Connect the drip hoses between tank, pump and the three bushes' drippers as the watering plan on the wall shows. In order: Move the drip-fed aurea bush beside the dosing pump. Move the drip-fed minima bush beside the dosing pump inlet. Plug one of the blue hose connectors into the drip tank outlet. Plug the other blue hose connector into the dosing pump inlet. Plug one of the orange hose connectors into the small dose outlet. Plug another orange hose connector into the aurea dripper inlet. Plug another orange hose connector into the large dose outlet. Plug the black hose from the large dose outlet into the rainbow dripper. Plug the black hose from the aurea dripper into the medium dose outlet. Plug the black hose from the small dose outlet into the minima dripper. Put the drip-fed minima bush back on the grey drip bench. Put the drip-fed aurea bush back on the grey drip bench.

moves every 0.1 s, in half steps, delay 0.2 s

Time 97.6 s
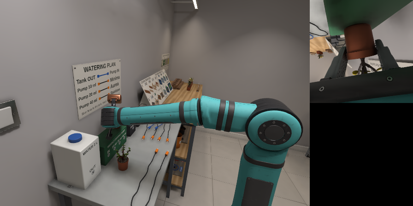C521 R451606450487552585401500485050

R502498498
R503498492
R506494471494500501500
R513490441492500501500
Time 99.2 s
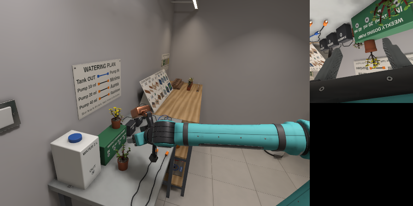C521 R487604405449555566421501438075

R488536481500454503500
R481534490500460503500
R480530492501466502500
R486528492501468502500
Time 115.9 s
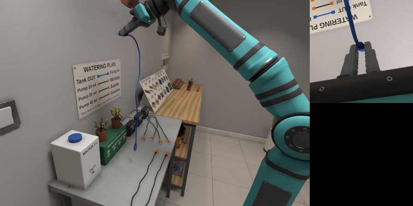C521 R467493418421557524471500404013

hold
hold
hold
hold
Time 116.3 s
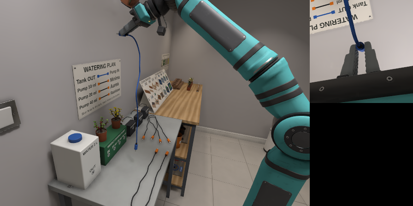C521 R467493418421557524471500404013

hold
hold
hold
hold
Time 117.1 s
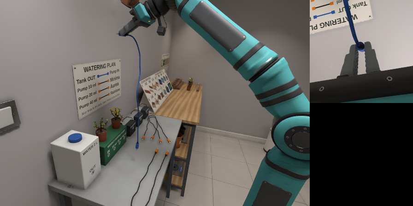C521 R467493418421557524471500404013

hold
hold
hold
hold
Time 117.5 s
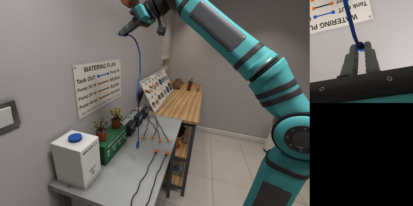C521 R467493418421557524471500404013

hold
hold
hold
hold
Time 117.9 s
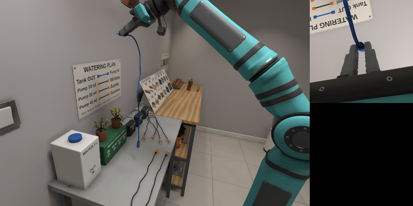C521 R467493418421557524471500404013

hold
hold
hold
hold
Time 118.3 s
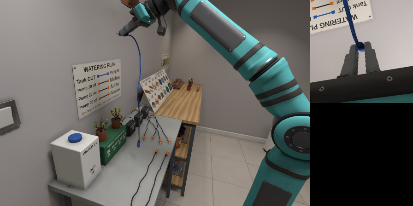C521 R467493418421557524471500404013

hold
hold
hold
hold
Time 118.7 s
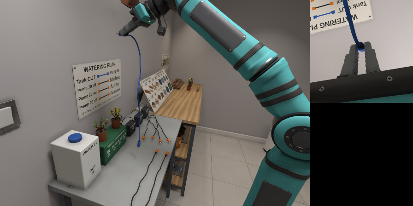C521 R467493418421557524471500404013

hold
hold
hold
hold
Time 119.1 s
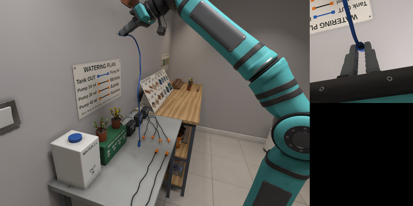C521 R467493418421557524471500404013

R493518504
R480538510499500498500
R474560512
R478570511
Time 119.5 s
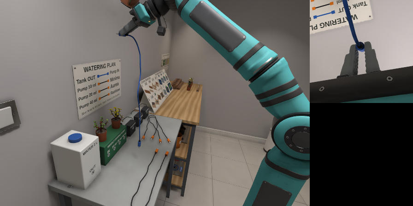C521 R467494419421557524471500404013

R493578504
R510580497
R524578489499500498500
R536576481
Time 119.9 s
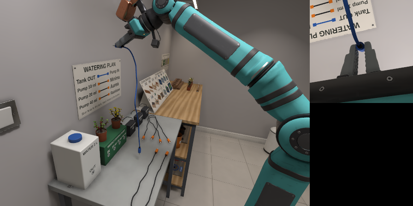C521 R462506421422558523471500404013

R548586471
R558598464
R563598458499500498500
R562594455
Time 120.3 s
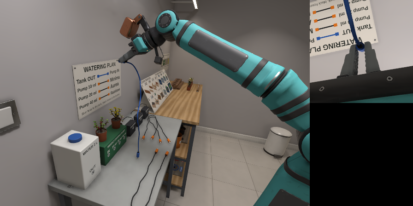C521 R467521418422558523471500404013

R558598449499500496500
R556606444
R548616436
R538624430499500496500
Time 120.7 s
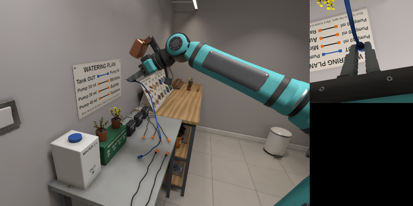C521 R478539410422558523471500404013

R526630425
R515632425
R500630425
R489630428499498498500
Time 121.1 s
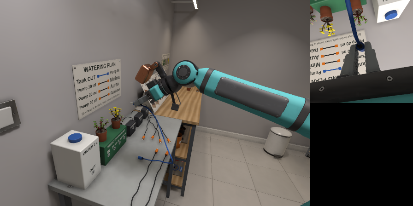C521 R484561398423560523471500404013

R475630430499498496500
R463630434
R449630442
R440628453498500499500
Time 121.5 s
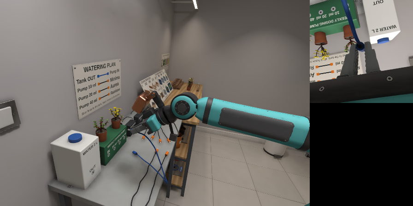C521 R483585385424560523471501404013

R431624466
R426616476
R429598488
R436578496499500498500
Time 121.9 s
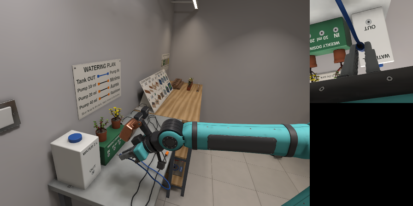C521 R473608376425561523471500404013

R439560504
R440550510
R443540513
R453530512
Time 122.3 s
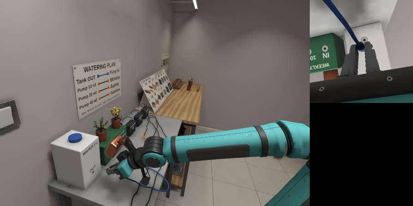C521 R460624375425562523471500404013

R471518509
hold
hold
hold
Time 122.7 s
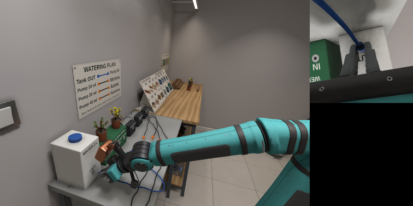C521 R451630377425563523471500404013

hold
hold
hold
R502496501
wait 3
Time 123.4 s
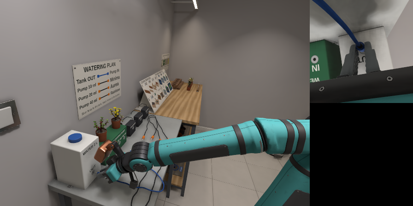C521 R451631377425562523471500404013

R496500501502500506500
R490500503503500510500
R489500503
R489498503
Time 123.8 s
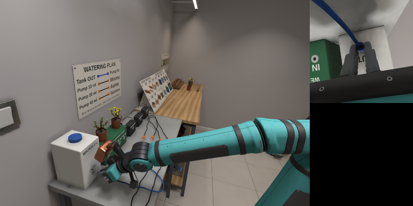C521 R450631378424561523471500404013

R487496504
R487498504
R485498505
R483498507
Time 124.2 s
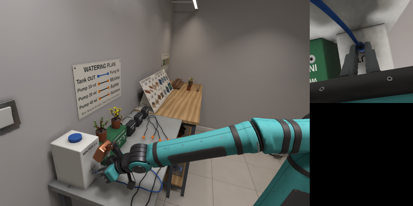C521 R448631378423559523471500404013

R481498508
R481498508
hold
hold
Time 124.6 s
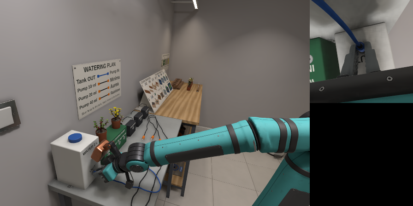C521 R446631379423560523471500404013

R499498502
R502498501
R504498501
hold
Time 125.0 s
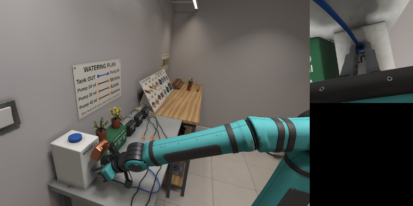C521 R445631379423560523471500404013

hold
R504498501500500500519
hold
hold
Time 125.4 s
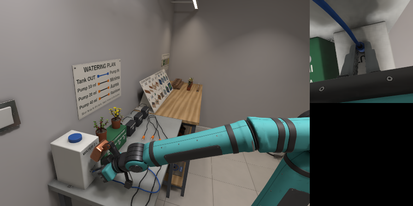C521 R445631379423559523471500404017

hold
R511486497
R529468493
R548454494500502500500
R559454503500506500500
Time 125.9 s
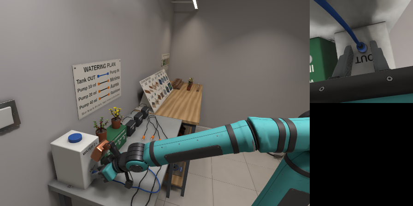C521 R446631379423559523471500404032

R562464512499510498540
R558474519499514498540
R566478528499518498534
R586474539499522496500
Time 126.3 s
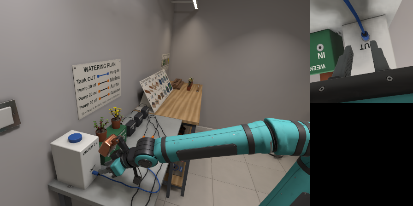C521 R455623379424559525468500405042

R610468552499528496500
R625462557498532496500
R631462561498536496500
R632464563497536495500
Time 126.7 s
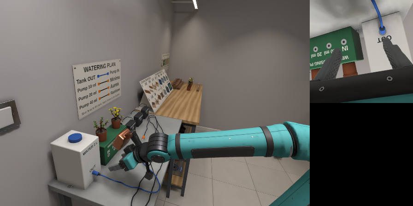C521 R470619385428561534457500410076

R619468556497532495500
R600472545499526496500
R567480532499518496500
R535490518500512497500
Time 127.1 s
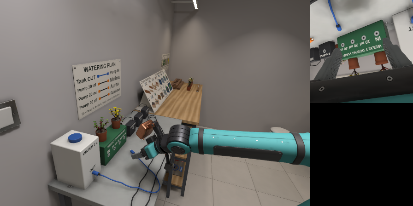C521 R490614395437563546441499419076

R512496508
hold
hold
hold
